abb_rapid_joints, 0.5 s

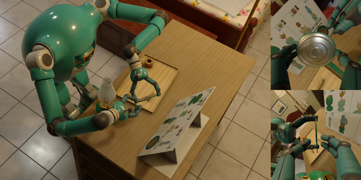R joints 62 40 5 98 -83 84 -89, 558 -118 1013, 18 92 -35, 72 -36 -59, 25, tips 0 -22 146, 12 21 147, -12 21 147. L joints 111 49 -71 117 -135 72 -50, 573 -40 991, 72 -35 -60, -67 -59 -46, 103, tips 0 61 146, 12 -58 147, -12 -59 147. Torso joints 394. Base. Camera 951 -858 2282, -28 51 -81, 82 56 7
T_ROB_R: MoveAbsJ [62.2,40.1,5.3,98.5,-83.1,83.8,-88.6], vmax, fine, tool0;
T_ROB_R: g_MoveTo 25.5;
T_ROB_R: Set_thumb [0.0,-21.9,145.8];
T_ROB_R: Set_index [11.5,20.6,146.7];
T_ROB_R: Set_middle [-11.5,20.7,146.8];
T_ROB_L: MoveAbsJ [111.5,49.0,-70.8,116.8,-135.0,72.2,-50.4], vmax, fine, tool0;
T_ROB_L: g_MoveTo 103.2;
T_ROB_L: Set_thumb [0.0,61.4,145.8];
T_ROB_L: Set_index [11.5,-58.3,146.9];
T_ROB_L: Set_middle [-11.5,-59.4,147.1];
Set_torso [394.2];
Set_base [0.0,0.0,0.0];

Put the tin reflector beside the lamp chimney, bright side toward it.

T_ROB_R: MoveAbsJ [63.5,36.8,0.8,98.0,-87.1,80.1,-88.4], vmax, fine, tool0;
T_ROB_R: g_MoveTo 10.0;
T_ROB_R: Set_thumb [0.0,-12.5,145.8];
T_ROB_R: Set_index [11.5,13.2,146.8];
T_ROB_R: Set_middle [-11.5,11.8,146.8];
T_ROB_L: g_MoveTo 88.7;
T_ROB_L: Set_thumb [0.0,52.4,147.0];
T_ROB_L: Set_index [11.5,-50.5,147.9];
T_ROB_L: Set_middle [-11.5,-52.6,148.1];
Set_base [0.0,0.2,0.0];
